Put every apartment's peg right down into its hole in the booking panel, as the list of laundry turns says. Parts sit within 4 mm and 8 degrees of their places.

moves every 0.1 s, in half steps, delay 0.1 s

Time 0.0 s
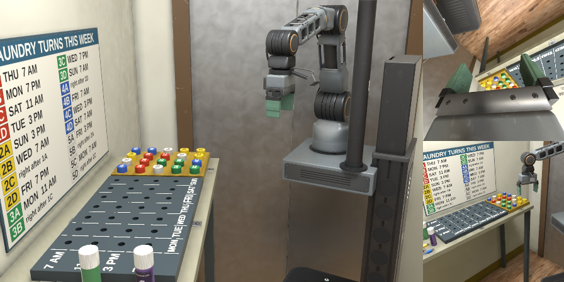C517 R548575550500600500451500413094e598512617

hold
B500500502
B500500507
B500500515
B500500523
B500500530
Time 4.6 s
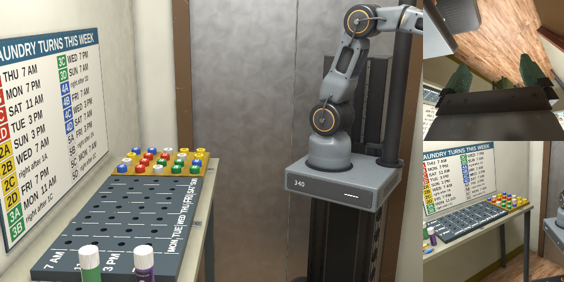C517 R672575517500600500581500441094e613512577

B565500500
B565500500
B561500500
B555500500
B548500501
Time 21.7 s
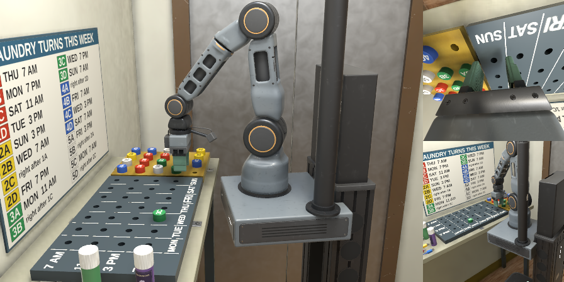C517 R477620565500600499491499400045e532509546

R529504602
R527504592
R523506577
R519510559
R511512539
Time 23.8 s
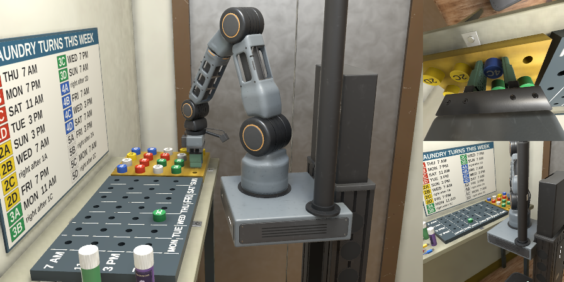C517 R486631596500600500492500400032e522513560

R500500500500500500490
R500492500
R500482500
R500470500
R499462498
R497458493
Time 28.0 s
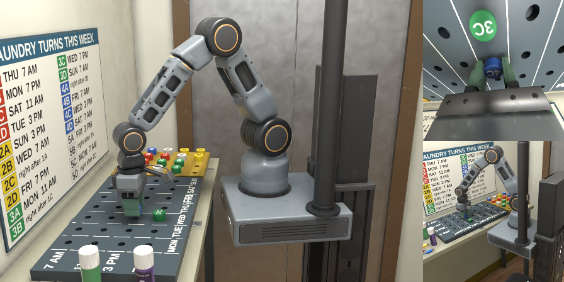C517 R449627501500600500492500400032e504519528

R500524500
R500526500
R500518500
hold
hold
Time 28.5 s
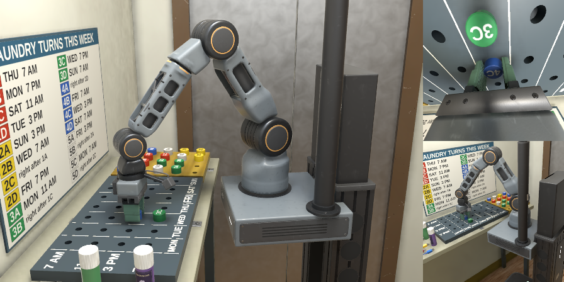C517 R449631501500600500492500400032e502520526

R500508500500500500510
R500502500500500500513
hold
hold
hold
R500496500
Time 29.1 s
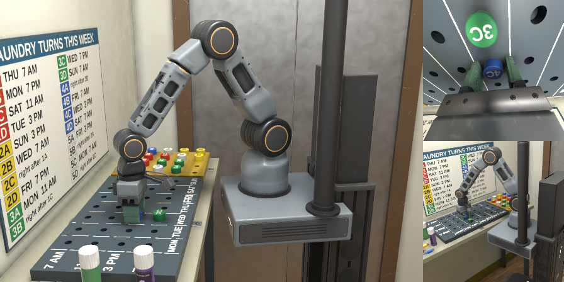C517 R449631501500600500492500400045e502520526

R500486500
R500474500
R501464504
R504460511
R510464531
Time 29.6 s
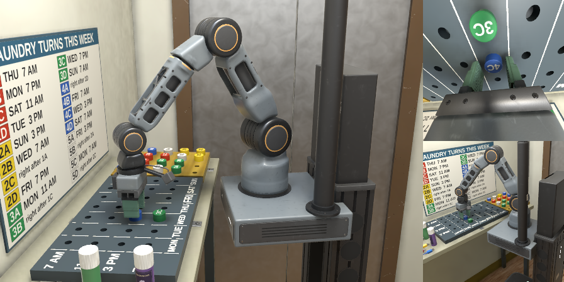C517 R449626501500600500492500400045e505518528

R515474550
R525486574
R531496591
R534500598
R532500599500500500500
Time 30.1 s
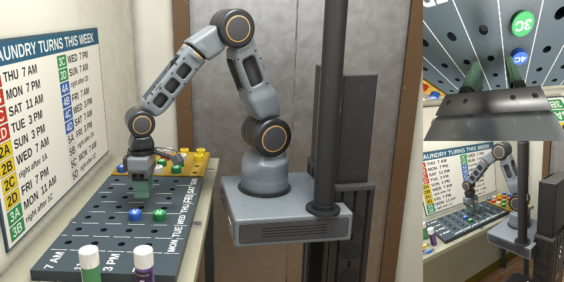C517 R455620517500600500492500400045e515513536

R533500601
R533502601
R533502601
R533500601
R533500601
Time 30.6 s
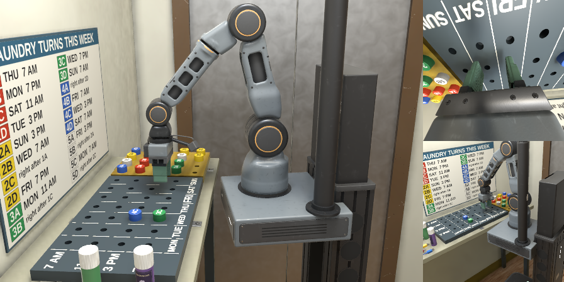C517 R464620544500600499492499400045e524510544

R532500599
R533500601
R533500601
R533500601
R533500601
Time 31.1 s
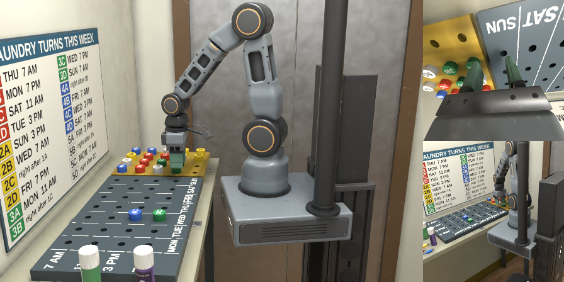C517 R473620569500600499492499400045e528510548

R534500603
R533502601
R531504595
R530504587
R524506572
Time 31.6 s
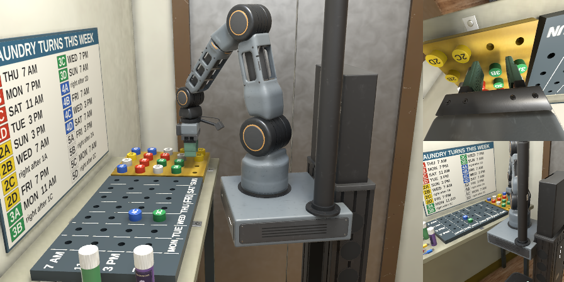C517 R483620598500600499492499400045e526511556

R517510555
R510512537
R506512521
R504508509502500499500
hold
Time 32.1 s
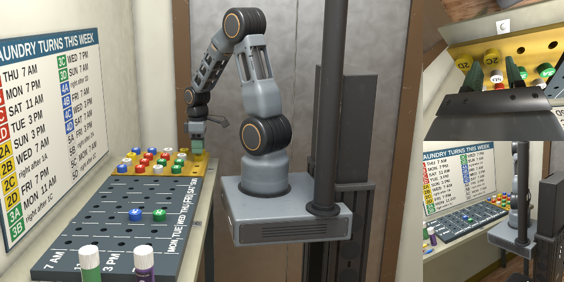C517 R487623611500600499492499400045e523513563

hold
hold
hold
R500510500
R500522500
R498530501
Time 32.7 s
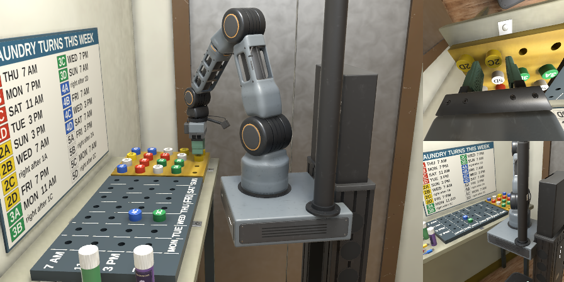C517 R487624611500600500492500400045e523513564

R500530500500500500478
R500522500
R500512500
hold
hold
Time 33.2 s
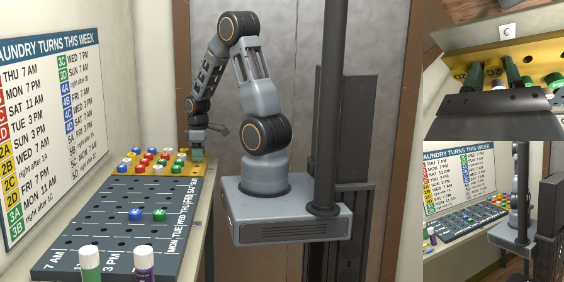C517 R487631611500600500492500400039e520515568

R500500500500500500490
R500500500500500500490
R500498500500500500490
R500490500
R500482500
R500470500
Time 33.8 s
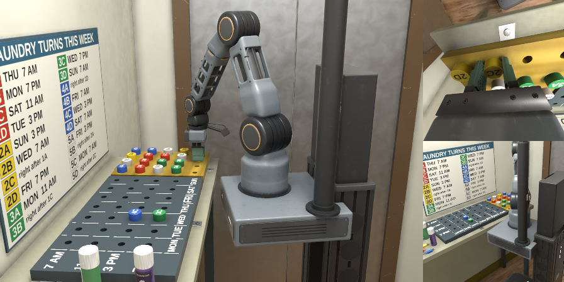C517 R487630611500600500492500400032e520515568

R500462500
R497460493
R491460482
R480466465
R471472447
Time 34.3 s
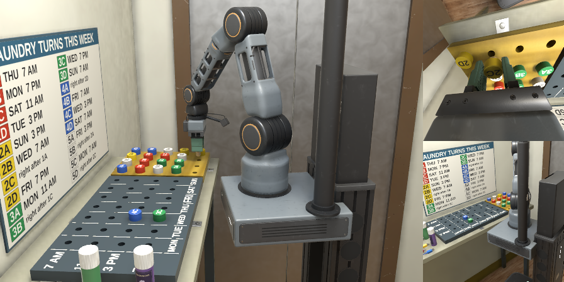C517 R487621610500600500492500400032e525512561

R459484428
R452494416
R450500410
R449502408
R449502408
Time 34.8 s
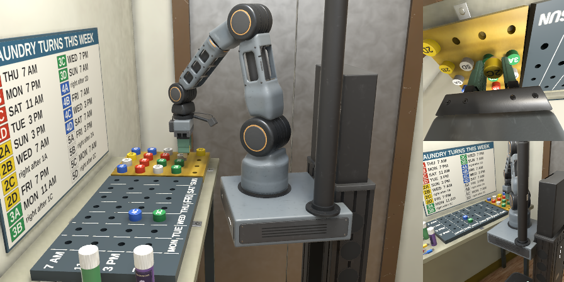C517 R475616590500600501492501400032e527510552

R448500406
R449500408
R449500408
R447500407
R447500409
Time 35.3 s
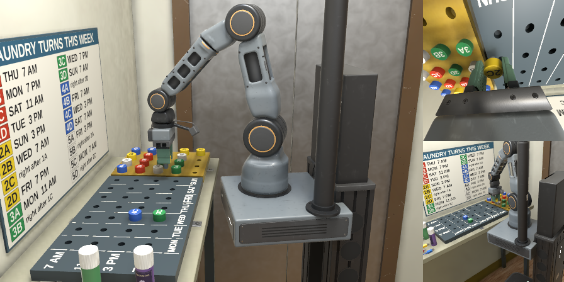C517 R461616565500600501492501400032e523511548

R447500409
R449502408
R449502408
R447500409
R449502413
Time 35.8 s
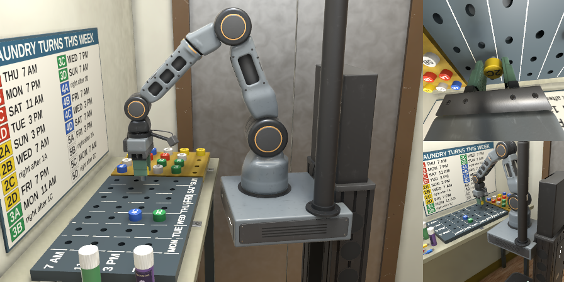C517 R447616540500600501492501400032e513513543

R454506419498500501500
R464510435
R472512451
R481512469
R488512481
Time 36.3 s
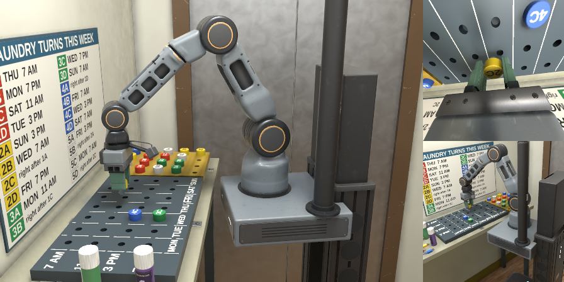C517 R436618520500600500492500400032e503518536

R495508493
hold
hold
hold
hold
R500510500
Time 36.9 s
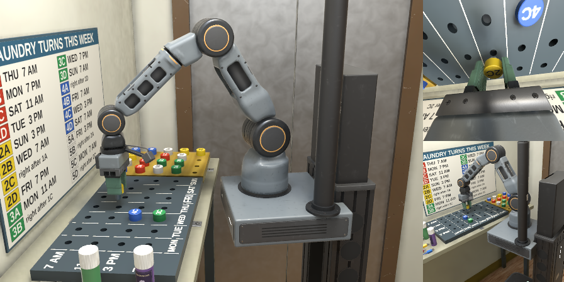C517 R435620518500600500492500400032e501519535

R500522500
R498526501
R501524502
R501522502
R500520500
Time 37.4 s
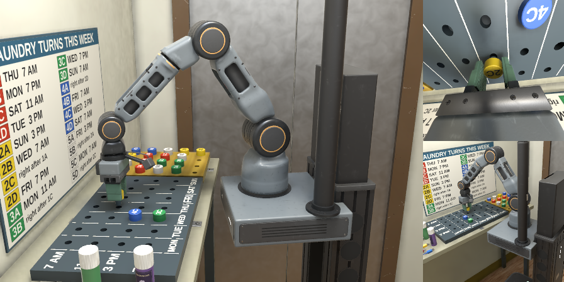C517 R435625518500600500492500400032e498521534

R500520500
R500522500
R500524500
R500524500
R500516500
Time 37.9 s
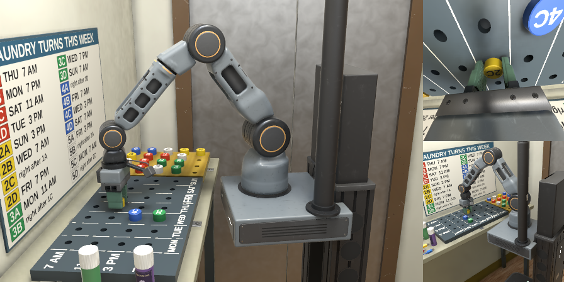C517 R435631518500600500492500400032e495523533

hold
hold
R500508500500500500510
R500504500500500500513
R500502500
hold
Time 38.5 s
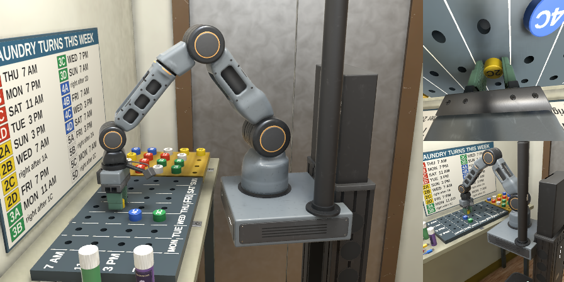C517 R435631518500600500492500400032e495523533

hold
R500496500
R500486500
R501474502
R501464504
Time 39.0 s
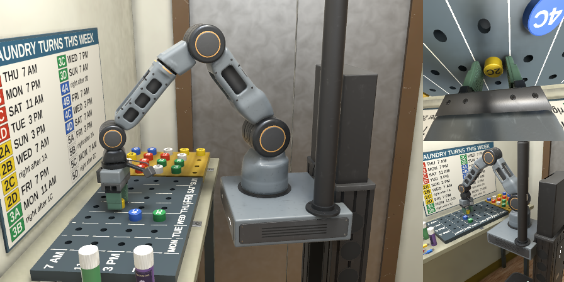C517 R435629518500600500492500400045e495523533

R504458509
R513464529
R524474551
R535486574
R544496590
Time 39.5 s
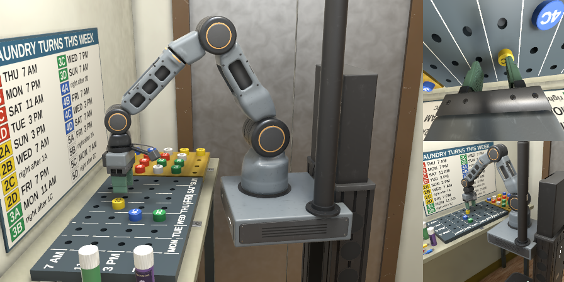C517 R439620526500600500492500400045e503518537

R549500597
R549500597
R547500600
R547502600
R547502600
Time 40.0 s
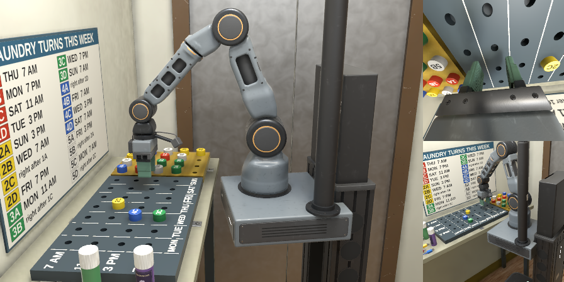C517 R452620553500600499492499400045e513513546

R547500600
R547500598
R547500600
R547500600
R549500597
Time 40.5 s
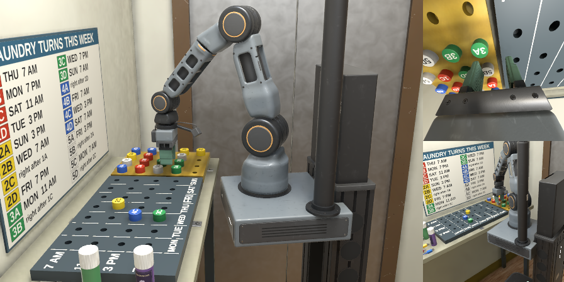C517 R465620579500600499492499400045e520512552

R549500599
R547502600
R547502600
R547500600
R545502594
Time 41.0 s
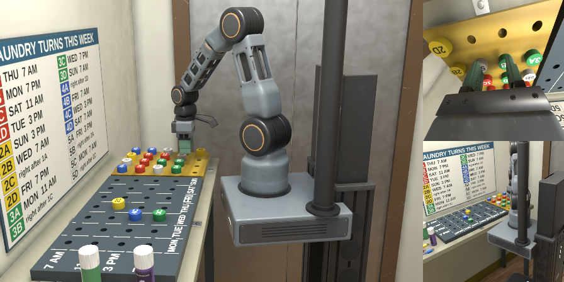C517 R478620606499600499492499400045e522512560

R540504587
R532508571
R526510554
R516512537
R510512520502500499500
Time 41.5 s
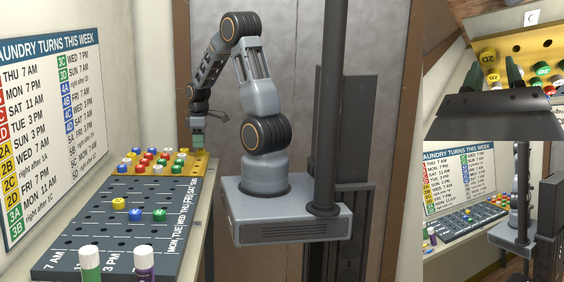C517 R488622625500600499492499400045e521516571

hold
hold
R498500501
hold
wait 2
R500512500
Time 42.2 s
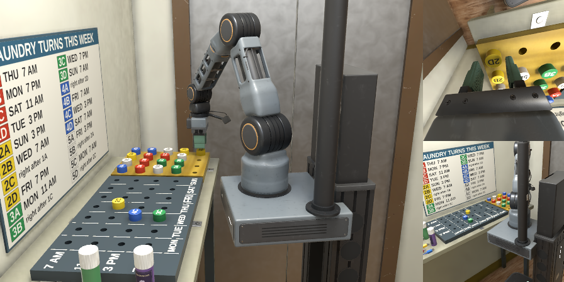C517 R488623627500600500492500400045e521516573

R498524501
R498530501
R500528500500500500478
R500522500
R501512502
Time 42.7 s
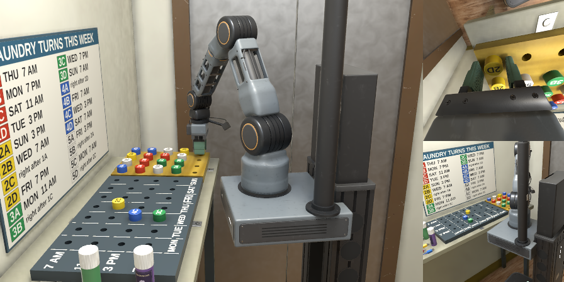C517 R488630627500600500492500400045e519518576

R500504500
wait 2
R500500500500500500490
R500500500500500500490
R500498500
R500492500
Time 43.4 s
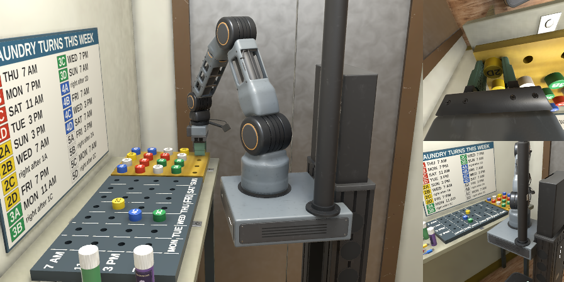C517 R488631627500600500492500400032e518519577

R500482500
R500470500
R500462500
R498460490
R494460479
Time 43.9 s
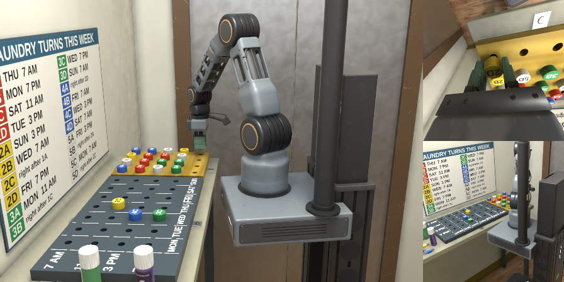C517 R488624627500600500492500400032e520517573

R491464461
R488472440
R483484419
R479494403
R479500397
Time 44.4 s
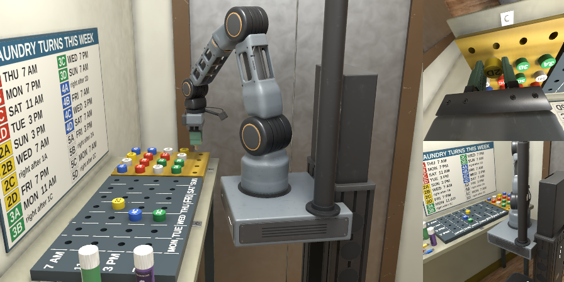C517 R485616611500600500492500400032e525512561

R478502395
R478500395
R476500394
R476500395
R476500395
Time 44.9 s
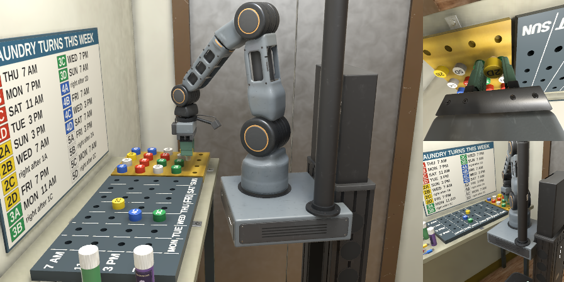C517 R479616582500600501492501400032e531510549

R478500395
R478502393
R476500394
R476500395
R478502399
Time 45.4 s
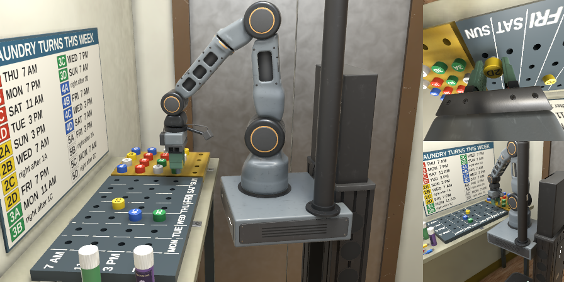C517 R473616554500600501492501400032e535509545

R481506407
R484510425
R488512442
R490512463
R494512479
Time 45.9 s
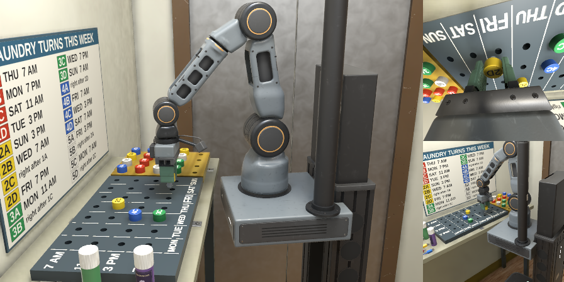C517 R468618533500600501492501400032e529510543

R496508491
hold
hold
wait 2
R500510500
R500520500
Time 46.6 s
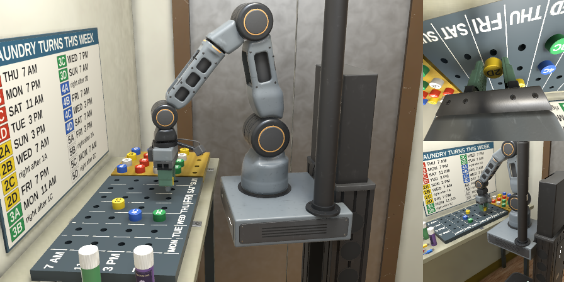C517 R468620531500600500492500400032e527510542

R500524500
R500524500
R500522500
R500520500
R500518500
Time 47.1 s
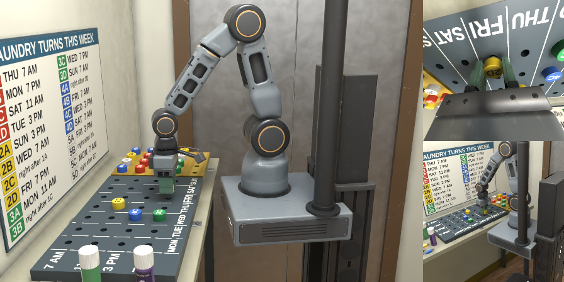C517 R468626531500600500492500400032e521511541

R500520500
R500524500
R500526500
R500516500
R500514500
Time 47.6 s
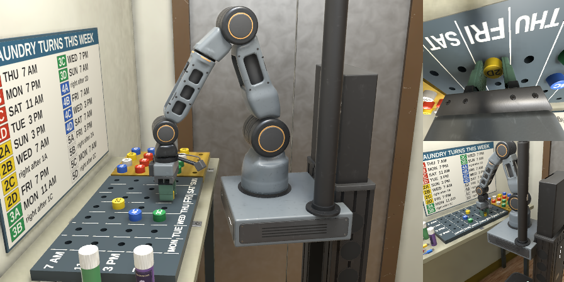C517 R468631531500600500492500400032e517512540

hold
hold
R500508500500500500510
R500504500500500500513
R500502500
hold
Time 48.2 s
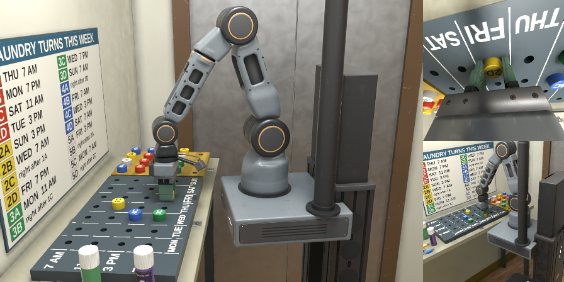C517 R468631531500600500492500400032e517512540

hold
R500498500
R500486500
R500474500
R500464504
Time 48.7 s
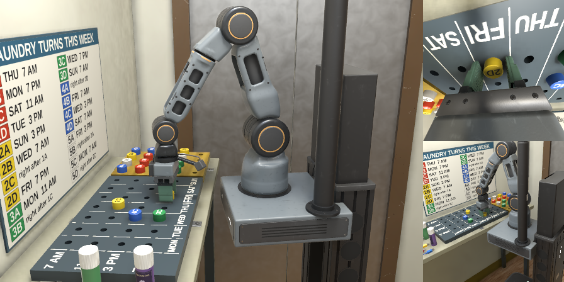C517 R468630531500600500492500400045e518512540

R500458511
R501464525
R502476544
R501488568
R500496584
